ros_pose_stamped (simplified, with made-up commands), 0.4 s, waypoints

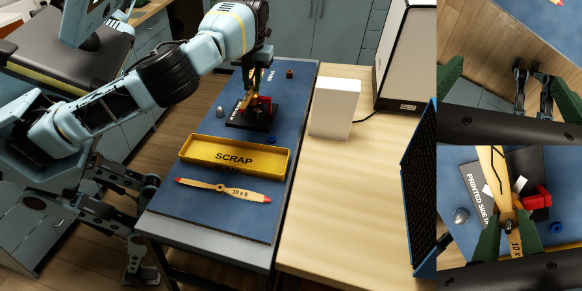R 580 1 127, 1 0 -100, 93 -37 1, 23. L 482 298 273, 0 0 -100, 0 -100 0, 110. Base. Camera 502 -753 577, -4 74 -67, 100 -2 -9
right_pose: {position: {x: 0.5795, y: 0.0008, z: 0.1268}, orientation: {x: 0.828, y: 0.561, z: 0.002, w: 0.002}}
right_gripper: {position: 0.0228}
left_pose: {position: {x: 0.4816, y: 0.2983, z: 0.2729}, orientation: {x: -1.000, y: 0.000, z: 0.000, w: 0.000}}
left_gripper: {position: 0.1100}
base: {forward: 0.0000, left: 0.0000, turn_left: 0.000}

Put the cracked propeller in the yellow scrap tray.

right_pose: {position: {x: 0.5787, y: 0.0012, z: 0.1508}, orientation: {x: 0.824, y: 0.566, z: 0.003, w: 0.001}}
right_gripper: {position: 0.0000}
base: {forward: 0.0006, left: 0.0003, turn_left: 0.000}
